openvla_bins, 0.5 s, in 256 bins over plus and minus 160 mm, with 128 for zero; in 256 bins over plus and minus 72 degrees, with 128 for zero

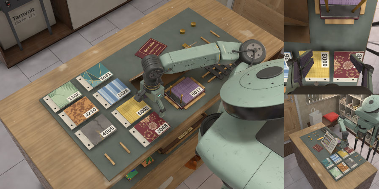R 40 50 1392, 1 60 80, 67 59 -45, 105. Base. Camera 1198, -1 -60 -80

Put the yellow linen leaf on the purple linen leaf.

57 138 132 128 128 129 222 128 128 128
